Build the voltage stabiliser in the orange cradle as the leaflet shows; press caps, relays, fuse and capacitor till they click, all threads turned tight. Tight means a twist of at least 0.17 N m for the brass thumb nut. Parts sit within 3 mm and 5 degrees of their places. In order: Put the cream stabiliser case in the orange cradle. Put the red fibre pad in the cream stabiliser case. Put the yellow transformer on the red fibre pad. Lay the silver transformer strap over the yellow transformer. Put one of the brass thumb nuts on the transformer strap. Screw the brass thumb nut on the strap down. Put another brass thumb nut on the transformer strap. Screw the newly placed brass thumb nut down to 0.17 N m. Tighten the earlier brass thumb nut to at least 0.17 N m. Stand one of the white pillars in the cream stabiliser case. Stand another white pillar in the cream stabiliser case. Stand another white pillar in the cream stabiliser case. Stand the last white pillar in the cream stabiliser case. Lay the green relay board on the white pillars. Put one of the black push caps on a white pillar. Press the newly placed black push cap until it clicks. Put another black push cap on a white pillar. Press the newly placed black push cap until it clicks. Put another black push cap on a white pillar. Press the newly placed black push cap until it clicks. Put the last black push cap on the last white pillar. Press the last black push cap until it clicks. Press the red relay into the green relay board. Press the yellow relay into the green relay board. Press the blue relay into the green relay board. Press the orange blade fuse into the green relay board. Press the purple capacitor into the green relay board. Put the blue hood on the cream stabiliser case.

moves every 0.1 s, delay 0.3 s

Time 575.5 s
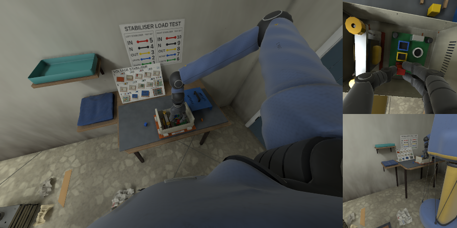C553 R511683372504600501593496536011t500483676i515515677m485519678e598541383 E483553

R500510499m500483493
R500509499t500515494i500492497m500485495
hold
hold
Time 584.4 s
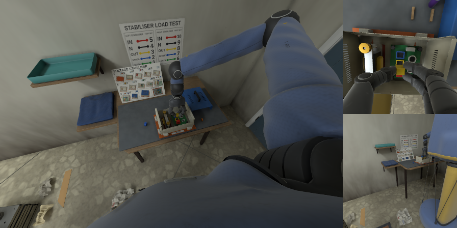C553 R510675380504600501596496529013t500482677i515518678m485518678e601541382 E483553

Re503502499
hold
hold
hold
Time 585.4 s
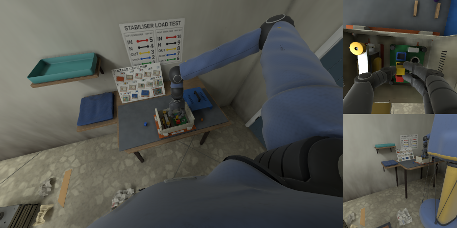C553 R510680379503600501596497529013t500482677i515518678m485518678e601544382 E483553

hold
hold
R499499498
hold
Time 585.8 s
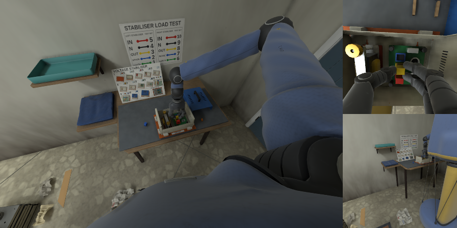C553 R510682380503600501596497527013t500482677i515518678m485518678e601545382 E483553

R499499499
hold
hold
R500500499
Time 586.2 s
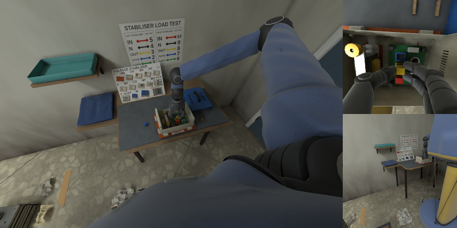C553 R510682380503600501596497527013t500482677i515518678m485518678e601545382 E483553

hold
hold
hold
hold
hold
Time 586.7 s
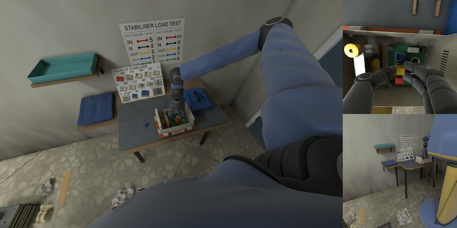C553 R510682380503600501596497527013t500482677i515518678m485518678e601545382 E483553

R499501499
R499502499
R499502499
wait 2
R500503498
R500506498
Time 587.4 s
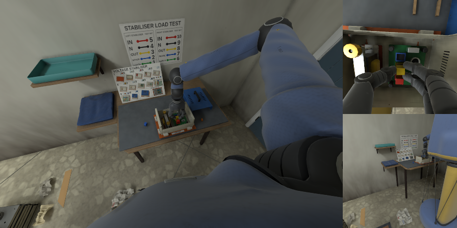C553 R510682380503600501596497527013t500482676i515518678m485518678e601546382 E483553

R500508499
R500509499
Ri500485494
Ri500487495
hold
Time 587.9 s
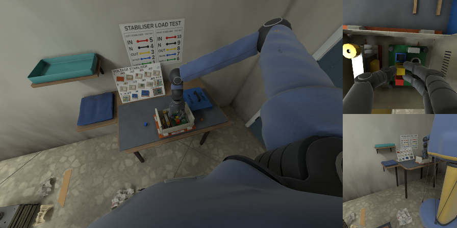C553 R510684380503600501596497527013t500482676i515518678m485518678e601547383 E483553

hold
R500502499t500508497i500493498m500494498
R500500499t500499500i500499500m500499500
R500498499t500499500i500501500m500501500
R500494499t500498500i500503500m500503500
R499484499t500497500i500504500m500504500
R499475499t500495500i500506500m500505500
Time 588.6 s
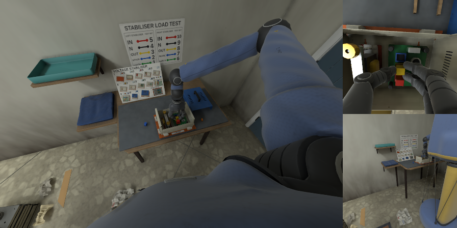C553 R510684380503600501596497527015t500480676i515518678m485519678e600547383 E483553

R499475498i500504500
R500482498m500502500
R499490499
hold
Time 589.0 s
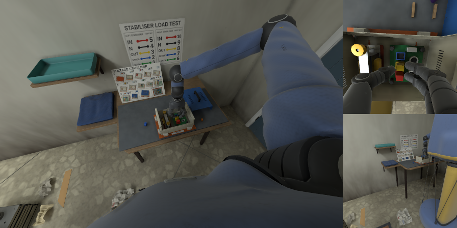C553 R510677380503600501596497527025t500476677i515523678m485523678e602544382 E483553

hold
hold
R500490499t500497500i500503500m500503500
R499479498500501500500e505487497
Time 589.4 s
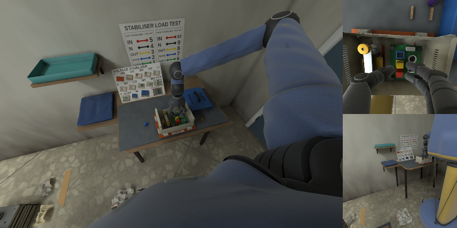C553 R510674380503600501596497527027t500474677i515524678m485524678e603541381 E483553

R495466498500505500500t500497500e502480497
R490460498500509499500e496478499
R483463497499515499500e491480501
R477472496499522499500e479476504
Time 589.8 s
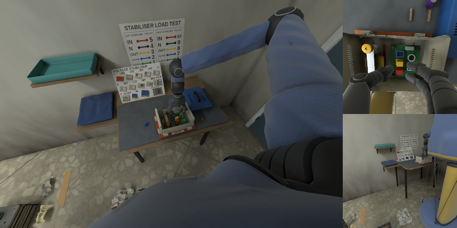C553 R510668379503600501597497526032t500472677i515527678m485527678e603538381 E483553

R469482495498530499500e468477507
R463489495498535499500e465488509
R459496493498540499500e466506511
R456498493498543500500e468511510
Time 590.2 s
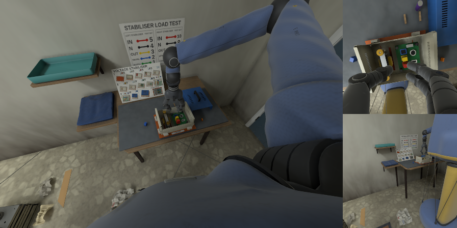C553 R502654379503600500600497500034t500471677i515527678m485527678e598528381 E483553

R455499492498544501500
R455499492498545501500
R455499492498546501500
R455501492499545501500e475517507
